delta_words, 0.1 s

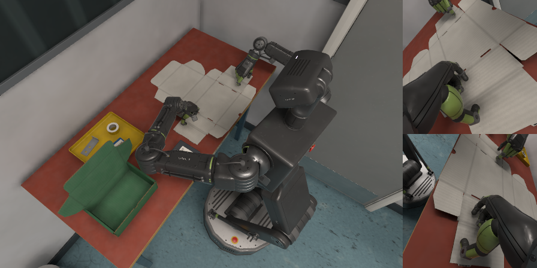R 271 1078 985, 7 100 7, -73 10 -67, 38, tips 15 10 114, 15 83 115, 6 43 74, -10 40 66, -22 39 60. L -23 1079 721, -5 100 -7, -62 -8 -78, 37, tips 15 -11 114, 15 -82 114, 6 -43 74, -10 -40 66, -21 -39 60. Base. Camera 1969, 3 86 51, 100 -3 0

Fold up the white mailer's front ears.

R right 8 down 4 near 2 cw 1 open 1t500500501i500500501m500500500r500500500l500500500 L down 5 away 4 cw 2 tipleft 1 open 1t500500500i500499501m500500500r500500500l500500500 B500500500
